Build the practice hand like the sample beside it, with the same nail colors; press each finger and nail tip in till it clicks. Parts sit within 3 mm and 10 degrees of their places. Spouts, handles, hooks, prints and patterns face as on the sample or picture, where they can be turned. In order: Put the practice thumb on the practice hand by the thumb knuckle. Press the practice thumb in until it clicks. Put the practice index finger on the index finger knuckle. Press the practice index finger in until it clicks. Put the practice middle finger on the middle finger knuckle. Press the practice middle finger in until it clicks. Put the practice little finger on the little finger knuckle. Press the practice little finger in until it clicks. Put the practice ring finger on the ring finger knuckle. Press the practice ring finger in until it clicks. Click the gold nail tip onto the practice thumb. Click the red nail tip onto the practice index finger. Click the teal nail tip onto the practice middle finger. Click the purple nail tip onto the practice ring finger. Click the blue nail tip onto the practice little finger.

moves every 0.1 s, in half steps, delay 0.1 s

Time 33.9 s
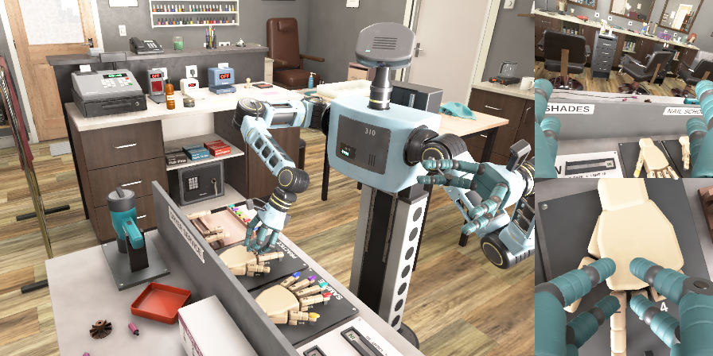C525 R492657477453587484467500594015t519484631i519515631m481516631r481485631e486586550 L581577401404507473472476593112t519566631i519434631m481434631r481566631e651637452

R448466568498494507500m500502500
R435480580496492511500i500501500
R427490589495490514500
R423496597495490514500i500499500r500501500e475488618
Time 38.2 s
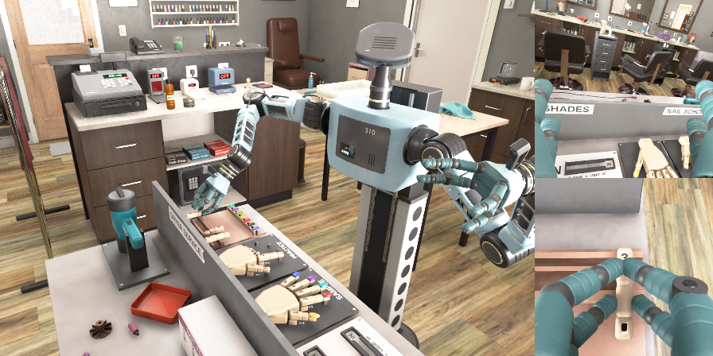C525 R444661536439570462447500585000t519493630i519505630m481514631r481487631e489595627 L581577401404507473472476593112t519566631i519434631m481434631r481566631e651637452

R522442483m500495498
R539452469500502500500
R559470452
R575484440500504500500
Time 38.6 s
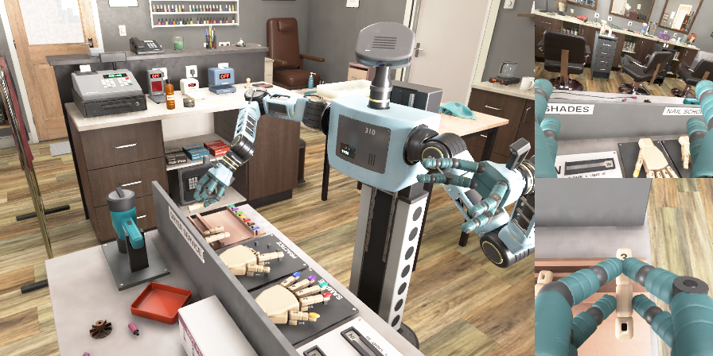C525 R448652533439570462447500585000t519492630i519506631m481514631r481486631e490593627 L581576401404507473472476593112t519566631i519434631m481434631r481566631e651637452

R586494431
R592498426500504500500
R596500424
R596500424500502500500e462488371
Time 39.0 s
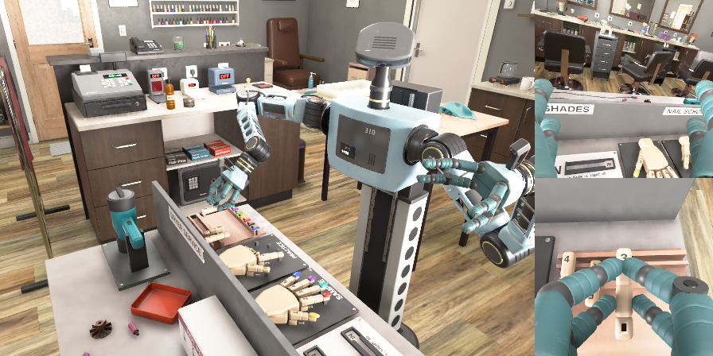C525 R462650521438570464449500586000t519492630i519506631m481514631r481486631e481591614 L581577401404507473472476593112t519566631i519434631m481434631r481566631e651637452

R596500424500504500500e472492361
R594498425e485498359
R596500424500504500500e497506358
R595500427t500502499e512506359
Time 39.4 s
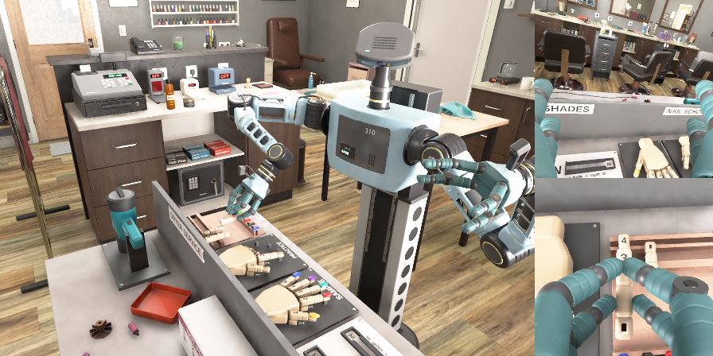C525 R479650507437570465451499587000t519492630i519506631m481514631r481486631e476590589 L581577401404507473472476593112t519566631i519434631m481434631r481566631e651637452

R595500427499502498500i500497498
R590504430499502498500
R578514440
R561526455
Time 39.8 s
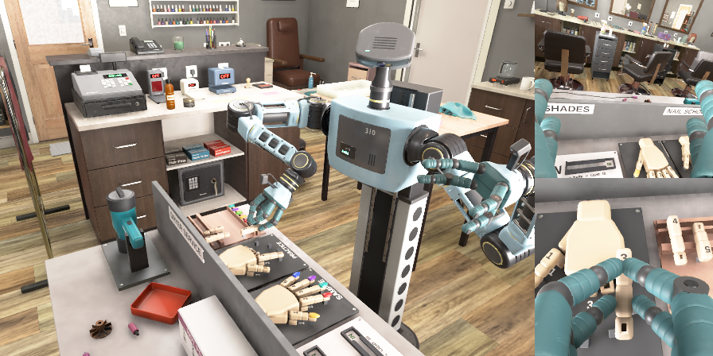C525 R495650493437570467453499588000t519493630i519506630m481514631r481486631e479592565 L581577401404507473472476593112t519566631i519434631m481434631r481566631e651637452

R539534471
R520536487
R508526497
hold
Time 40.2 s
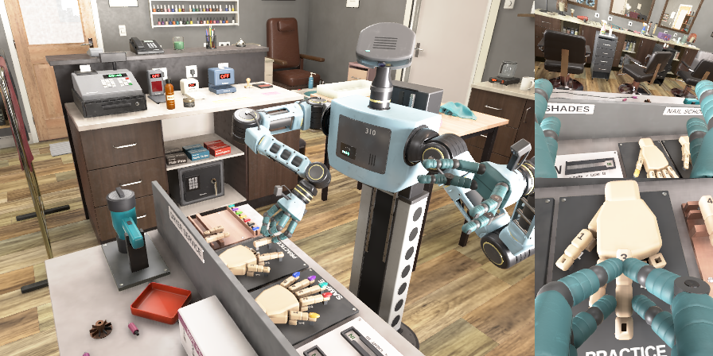C525 R504656486437570467453499588000t519493630i519506630m481514631r481486631e483596554 L581577401404507473472476593112t519566631i519434631m481434631r481566631e651637452

hold
hold
R501506504498500504500
R502514506496500508500e506496488
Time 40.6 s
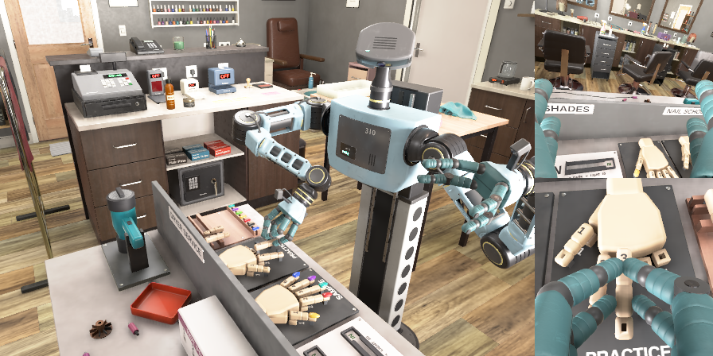C525 R504658486437570466453500588000t519493630i519506630m481514631r481486631e484597553 L581577401404507473472476593112t519566631i519434631m481434631r481566631e651637452

R503518508496498508500e510490483
R504516505498498507500e508488484
R501514504498500504500e508494487
R501512502
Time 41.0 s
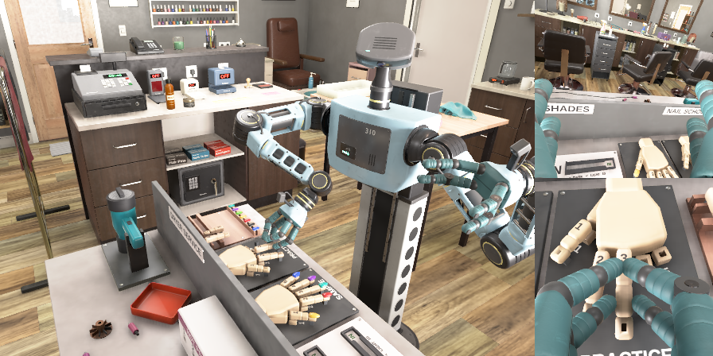C525 R504661487434566465452499588000t519493630i519506630m481514631r481486631e485596551 L581577401404507473472476593112t519566631i519434631m481434631r481566631e651638452

R500512503
R500508503
R500506503
hold
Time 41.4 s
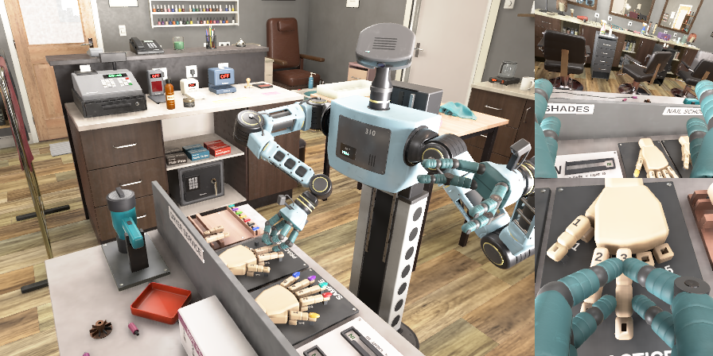C525 R504663487433566465452499588000t519493630i519506630m481514631r481486631e486596550 L581577401404507473472476593112t519566631i519434631m481434631r481566631e651638452

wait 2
Ri500497499
Rt500499500i500501500m500497499r500503499
Rt500494501i500507501m500501500r500499500
Rt500490501i500511501m500503500r500497500
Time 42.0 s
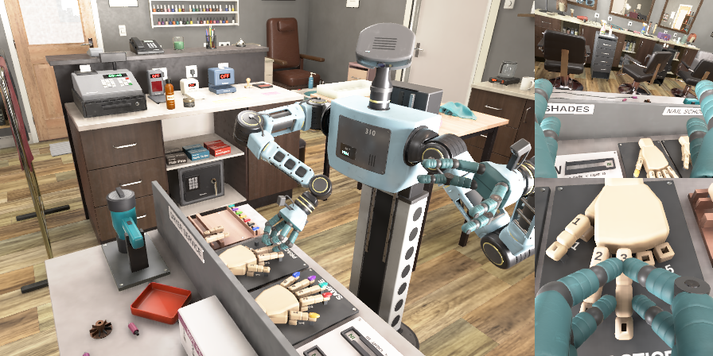C525 R504663487434566465452499588000t519492630i519507630m481515631r481486631e486596550 L581577401404507473472476593112t519566631i519434631m481434631r481566631e651638452

Ri500510501m500503500r500497500
Rr500496500
hold
Rr500496501
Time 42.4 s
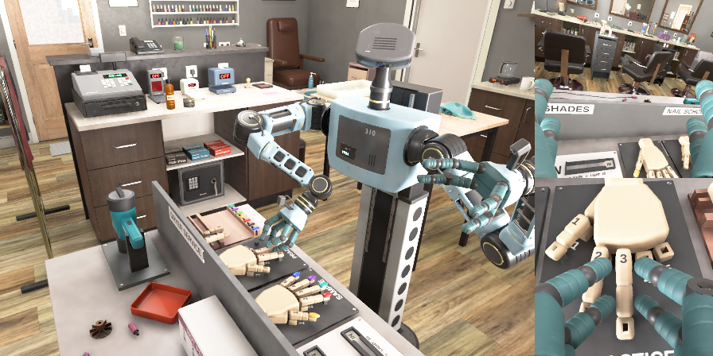C525 R504663487434566465452499588018t519482631i519517631m481518631r481484630e486596550 L581577401404507473472476593112t519566631i519434631m481434631r481566631e651638452

Rr500496501
hold
R501498502r500495502
R501490502
R501480502r500494502
R501470502
R500466503
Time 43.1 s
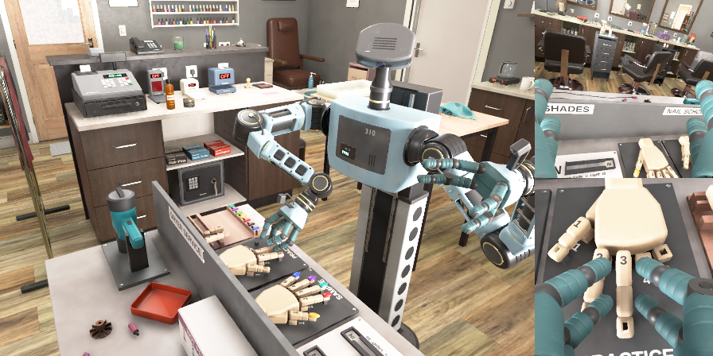C525 R504661487434566465452499588019t519482631i519517631m481518631r481481632e485596550 L581577401404507473472476593112t519566631i519434631m481434631r481566631e651638452

R500474503r500499500
Rr500503499
hold
hold
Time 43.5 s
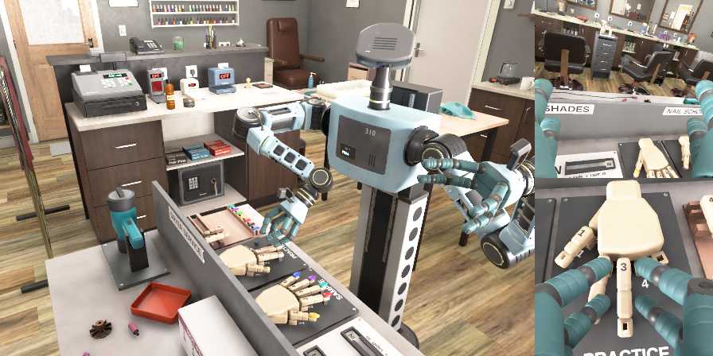C525 R504657487434566465452499588019t519482631i519517631m481518631r481480632e485593551 L581577401404507473472476593112t519566631i519434631m481434631r481566631e651638452

R490498497t500505500i500494500m500495500r500506500
R478496491r500506500
R470496487t500505500i500494500m500495500r500506500
R469496485t500506500i500494500m500495500r500506500
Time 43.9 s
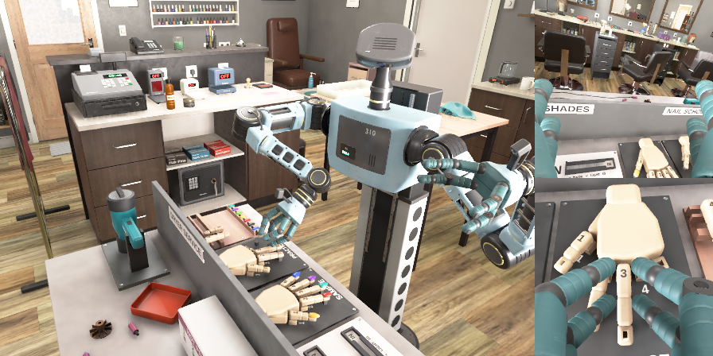C525 R502657486433566465453499588010t519486631i519513632m481514631r481486631e485593552 L581577401404507473472476593112t519566631i519434631m481434631r481566631e651638452

R469496485t500505500i500494500m500495500r500506500
R470496487497500500500t500506500i500494500m500495500r500506500
R472500489t500505500i500495500m500495500r500506500
R476506491m500495500
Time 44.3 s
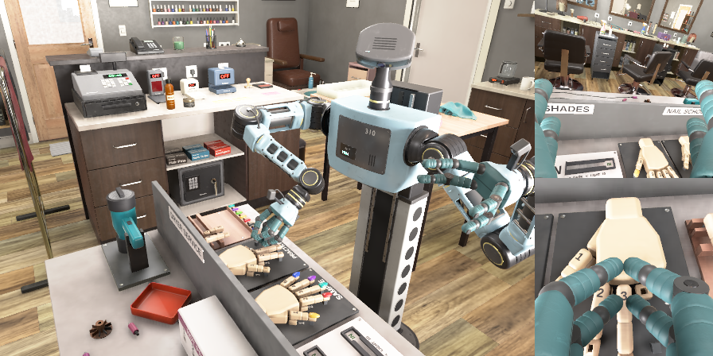C525 R496656483434566464453500588000t519493631i519507632m481509631r481492631e484592553 L581577401404507473472476593112t519566631i519434631m481434631r481566631e651638452

R484512495t500505498i500491496m500493497r500507497
R490514497t500505498i500492497m500494498r500506497
R497516500i500493497m500495498
R498516501t500505498i500493497m500495498r500506498
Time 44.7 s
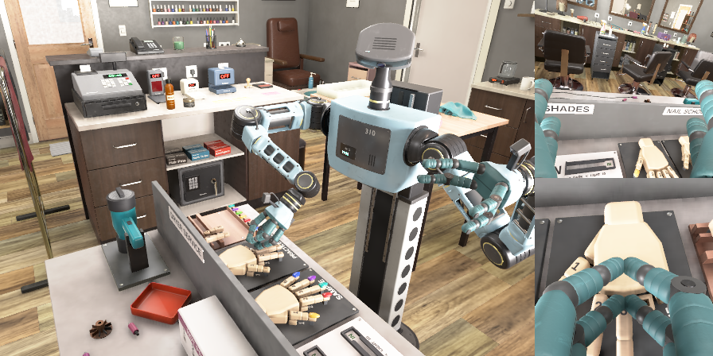C525 R493659481434566464453500588000t519494632i519506632m481507631r481494631e483593554 L581577401404507473472476593112t519566631i519434631m481434631r481566631e651638452

R500516503
R501518504t500504498
R501524504i500494497
R500530503
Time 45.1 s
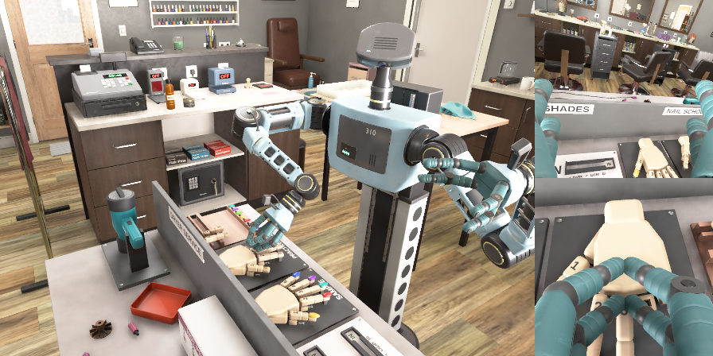C525 R493660481433565464453501588000t519494631i519506632m481507631r481494631e483594554 L582576401404507473472476593112t519566631i519434631m481434631r481566631e651638452

R500530503
Rt500503498r500505498
Rm500495498
hold
Ri500495497
R499524506r500504498
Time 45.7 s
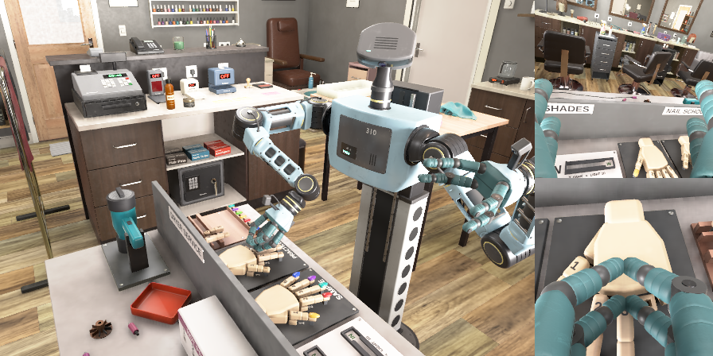C525 R493660481433564463453501588000t519494631i519506631m481508630r481495630e484595554 L582577401404507473472476593112t519566631i519434631m481434631r481566631e651638452

R498506507t500499499i500500498m500499499r500499499
R493486510502502496500t500491500i500508499m500507500r500491500
R479466518504512495500t500486500i500513500m500512501r500487501
R467450527504530495500i500512501m500511501r500488501
R462454533503556490500
